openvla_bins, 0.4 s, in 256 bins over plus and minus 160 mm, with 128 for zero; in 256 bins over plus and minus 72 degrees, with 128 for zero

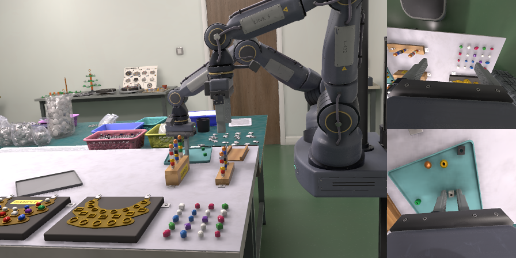R -41 95 1609, 8 97 21, -95 1 32, 22. L 82 -15 1090, 8 97 21, -20 22 -95, 110. Base. Camera 1297, -8 -97 -21

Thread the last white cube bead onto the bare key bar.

128 128 127 128 128 128 1 128 128 128 128 128 128 255 128 128 128
